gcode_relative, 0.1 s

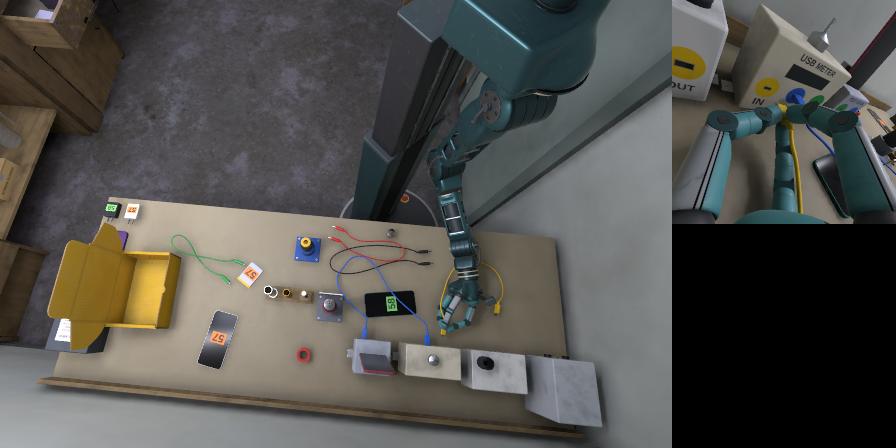R 382 -269 52, 28 -95 -13, -95 -29 6, 6, tips 0 -11 151, 10 6 150, -10 6 150. Base. Camera 167 -528 1072, -22 20 -95, 65 76 1

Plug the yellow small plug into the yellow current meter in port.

G91 G1 X1.8 Y2.4 Z0.0 A0.0 B0.0 C0.5 S0.0
M100 (base) -0.3 0.0 -0.4
